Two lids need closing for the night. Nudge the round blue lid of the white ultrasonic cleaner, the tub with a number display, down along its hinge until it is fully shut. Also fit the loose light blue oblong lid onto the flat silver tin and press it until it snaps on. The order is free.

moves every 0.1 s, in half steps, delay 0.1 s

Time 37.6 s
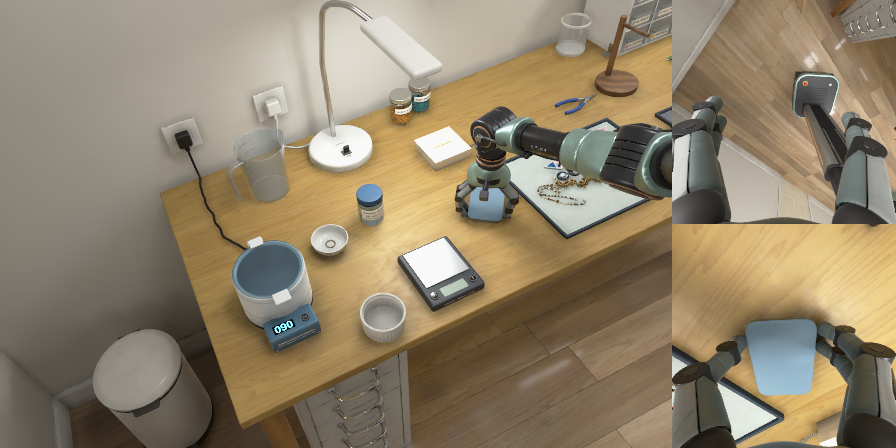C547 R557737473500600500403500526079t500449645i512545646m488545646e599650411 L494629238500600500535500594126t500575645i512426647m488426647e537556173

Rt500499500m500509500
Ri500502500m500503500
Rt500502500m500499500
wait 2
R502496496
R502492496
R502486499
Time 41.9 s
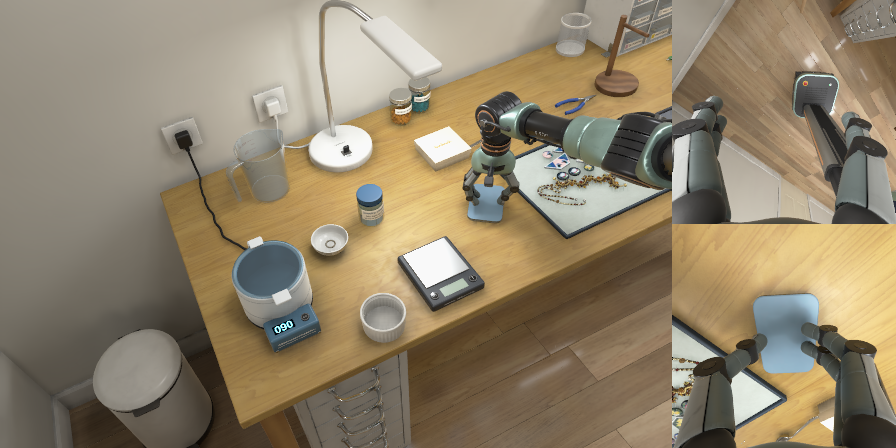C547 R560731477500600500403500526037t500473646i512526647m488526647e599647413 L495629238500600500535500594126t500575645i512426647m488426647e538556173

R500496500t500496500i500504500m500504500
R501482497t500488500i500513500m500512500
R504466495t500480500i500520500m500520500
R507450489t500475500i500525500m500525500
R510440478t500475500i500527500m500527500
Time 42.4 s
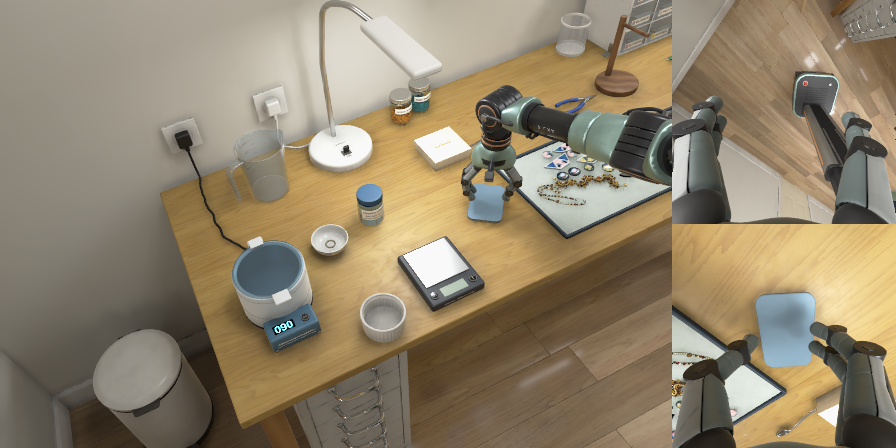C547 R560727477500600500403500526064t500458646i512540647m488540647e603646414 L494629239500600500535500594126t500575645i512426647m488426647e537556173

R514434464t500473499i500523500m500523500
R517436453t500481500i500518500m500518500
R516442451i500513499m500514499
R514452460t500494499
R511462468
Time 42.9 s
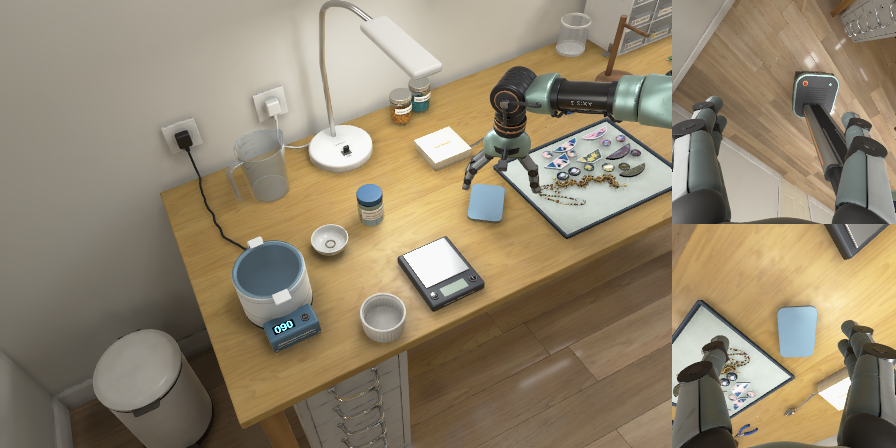C547 R564711467500600501403500526126t500427646i512572647m488572647e622633418 L495629238500600500535500594126t500575645i512426647m488426647e537556173

R507474477i500501500
R503486489t500499500
R502494496
hold
hold
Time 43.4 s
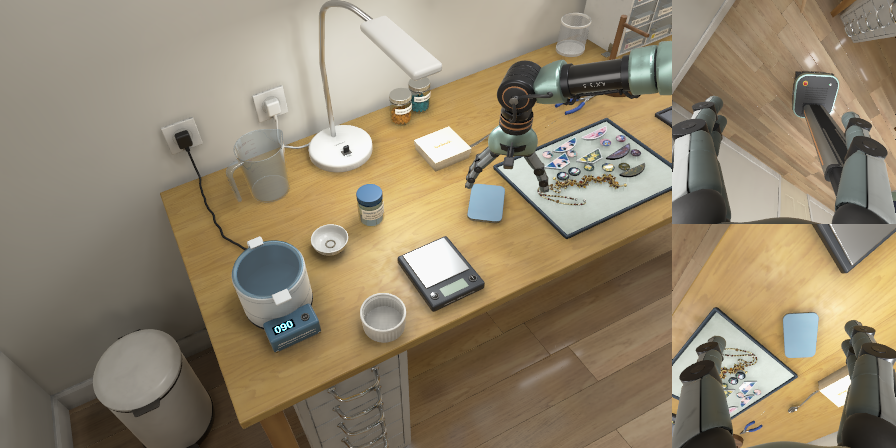C547 R565707463500600500403500526126t500424645i512574647m488574646e627619422 L494629239500600500535500594126t500575645i512426647m488426647e537555173

hold
hold
hold
hold
hold
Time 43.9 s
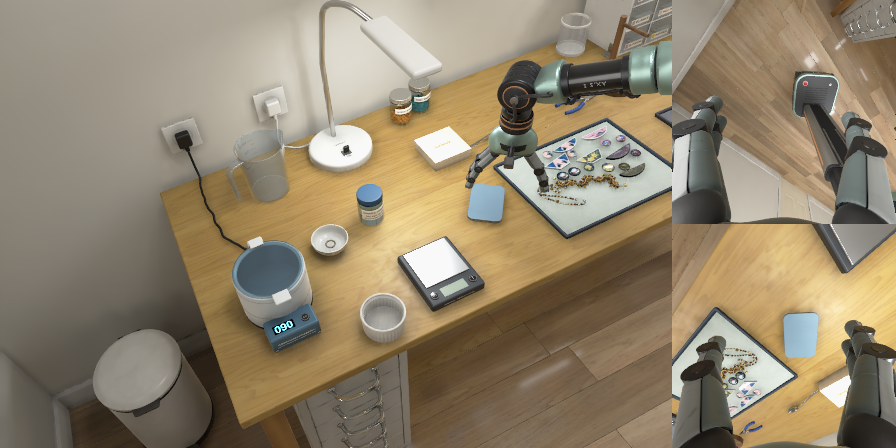C547 R565707463500600500403500526126t500425645i512574647m488574646e627619422 L494629239500600500535500594126t500575645i512426647m488426647e537555173

hold
hold
hold
hold
hold
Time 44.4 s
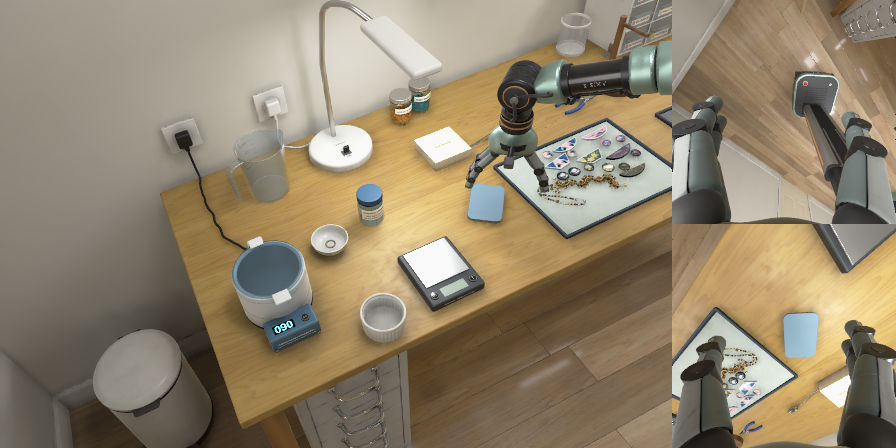C547 R565707463500600500403500526126t500425645i512574647m488574646e627619422 L494629239500600500535500594126t500575645i512426647m488426647e537555173

done
